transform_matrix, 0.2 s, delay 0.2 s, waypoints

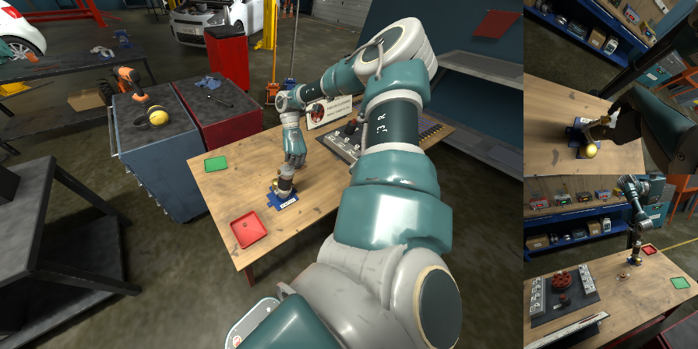R 400 -441 1059, -1 0 -100, -91 42 1, 13, tips 15 27 125, 15 67 126, 7 43 74, -10 40 66, -21 39 59. Base. Head -38 50. Camera 115 -54 1549, 50 -39 -77, -62 -79 0
matrix: -0.417 -0.909 -0.008 0.400 -0.909 0.417 0.005 -0.441 -0.001 0.009 -1.000 1.059; gripper: 0.013; thumb: 0.015 0.027 0.125; index: 0.015 0.067 0.126; middle: 0.007 0.043 0.074; ring: -0.010 0.040 0.066; little: -0.021 0.039 0.059
base: 0.000 0.000 0.000
head: -0.664 0.874

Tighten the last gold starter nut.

matrix: 0.185 -0.983 -0.011 0.399 -0.983 -0.185 0.000 -0.440 -0.002 0.010 -1.000 1.060; gripper: 0.014; index: 0.015 0.067 0.125; ring: -0.010 0.040 0.065
base: 0.000 0.000 0.001
head: -0.661 0.873
